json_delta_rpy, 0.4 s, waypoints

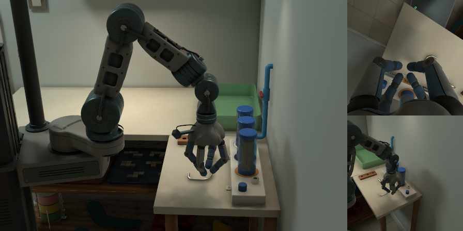R 461 -194 88, 0 -1 -100, 55 83 -1, 23, tips 0 -23 155, 19 0 154, 0 19 154, -20 0 154. Base. Camera 150 -1413 812, 16 90 -40, 98 -18 -3

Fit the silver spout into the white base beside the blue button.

{"arm": {"position": {"x": -20.5, "y": 56.3, "z": -2.8}, "rotation": {"roll": 0.2, "pitch": 0.0, "yaw": -17.5}, "grip": 0.11, "index": {"index_x": -0.3, "index_y": 0.0, "index_z": -0.3}, "middle": {"middle_x": 0.0, "middle_y": -1.2, "middle_z": -0.1}, "ring": {"ring_x": 2.3, "ring_y": 0.0, "ring_z": 0.2}}}
